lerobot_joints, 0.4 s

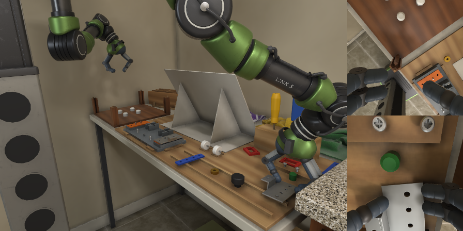R joints 37 21 41 26 -95 43, 414 -418 14, -10 1 -99, 12 -99 -2, 38, tips 0 -28 130, 12 27 131, -12 27 131. L joints 52 -8 121 43 -109 103, 327 422 264, 0 0 -100, 75 -66 0, 40, tips 0 29 129, 12 -28 131, -12 -28 131. Torso joints 845. Base. Camera -106 -692 366, 53 80 -28, 82 -57 -5
{"right_j1.pos": 36.6, "right_j2.pos": 20.9, "right_j3.pos": 40.8, "right_j4.pos": 25.5, "right_j5.pos": -95.4, "right_j6.pos": 43.4, "right_grip.pos": 30, "right_thumb_x.pos": 0.0, "right_thumb_y.pos": -27.8, "right_thumb_z.pos": 129.8, "right_index_x.pos": 11.5, "right_index_y.pos": 26.9, "right_index_z.pos": 131.2, "right_middle_x.pos": -11.5, "right_middle_y.pos": 27.1, "right_middle_z.pos": 131.1, "left_j1.pos": 52.2, "left_j2.pos": -8.2, "left_j3.pos": 121.0, "left_j4.pos": 42.8, "left_j5.pos": -109.5, "left_j6.pos": 102.7, "left_grip.pos": 32, "left_thumb_x.pos": 0.0, "left_thumb_y.pos": 29.2, "left_thumb_z.pos": 129.1, "left_index_x.pos": 11.5, "left_index_y.pos": -28.0, "left_index_z.pos": 130.8, "left_middle_x.pos": -11.5, "left_middle_y.pos": -27.7, "left_middle_z.pos": 130.8, "t1.pos": 845.0, "forward.pos": 0.0, "left.pos": 0.0, "turn_left.pos": 0.0}

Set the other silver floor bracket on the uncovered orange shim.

{"right_j1.pos": 36.6, "right_j2.pos": 20.7, "right_j3.pos": 41.2, "right_j4.pos": 25.6, "right_j5.pos": -95.6, "right_j6.pos": 43.5, "right_grip.pos": 18, "right_thumb_x.pos": 0.0, "right_thumb_y.pos": -17.1, "right_thumb_z.pos": 125.3, "right_index_x.pos": 11.5, "right_index_y.pos": 19.0, "right_index_z.pos": 127.9, "right_middle_x.pos": -11.5, "right_middle_y.pos": 19.8, "right_middle_z.pos": 128.5, "left_j1.pos": 52.2, "left_j2.pos": -8.2, "left_j3.pos": 121.0, "left_j4.pos": 42.8, "left_j5.pos": -109.5, "left_j6.pos": 102.7, "left_grip.pos": 31, "left_thumb_x.pos": 0.0, "left_thumb_y.pos": 29.2, "left_thumb_z.pos": 129.0, "left_index_x.pos": 11.5, "left_index_y.pos": -27.6, "left_index_z.pos": 130.7, "left_middle_x.pos": -11.5, "left_middle_y.pos": -27.3, "left_middle_z.pos": 130.8, "t1.pos": 845.0, "forward.pos": 0.2, "left.pos": 0.2, "turn_left.pos": 0.0}
